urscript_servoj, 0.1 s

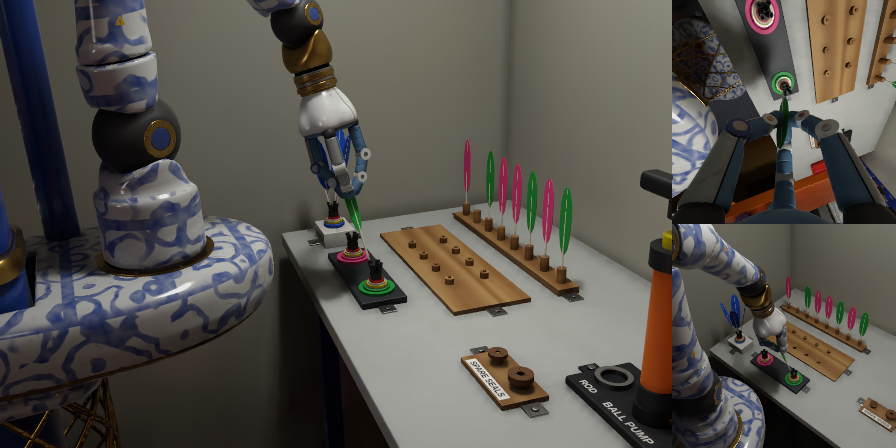R joints -26 -7 -18 144 -24 36 79, 348 -15 174, 18 -17 -97, 57 -78 25, 1, tips 0 -8 147, 7 5 147, -8 5 146. Torso joints 533. Base. Camera -19 -911 475, 34 88 -35, 92 -38 -6
servoj([-0.4546, -0.1187, -0.3210, 2.5130, -0.4113, 0.6201, 1.3861])
rq_move(253)
set_thumb([0.000, -0.008, 0.147])
set_index([0.007, 0.005, 0.147])
set_middle([-0.008, 0.005, 0.146])
set_torso([0.533])
set_base([0.000, 0.000, 0.0000])

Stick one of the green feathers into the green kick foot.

servoj([-0.4523, -0.1143, -0.3234, 2.5158, -0.4127, 0.6122, 1.3842])
rq_move(255)
set_thumb([0.000, -0.003, 0.145])
set_index([0.003, 0.000, 0.144])
set_middle([-0.006, 0.002, 0.145])
